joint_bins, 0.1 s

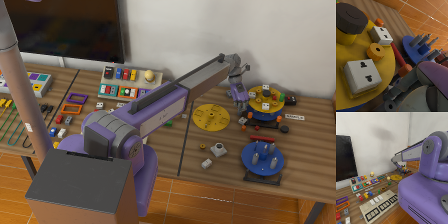R joints 25 75 324 -31 -95 124, 666 -408 49, 0 0 -100, -83 -55 0, 14, tips 16 32 121, 23 62 123, 6 61 123, -8 30 73, -17 31 64. Torso joints 702. Base. Camera -623 -305 1312, 68 13 -72, 19 -98 0

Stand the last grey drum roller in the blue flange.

128 131 125 128 125 127 0 128 128 128 128 128 128 128 128 128 128 128 127 128 127 126 128 128 128 128
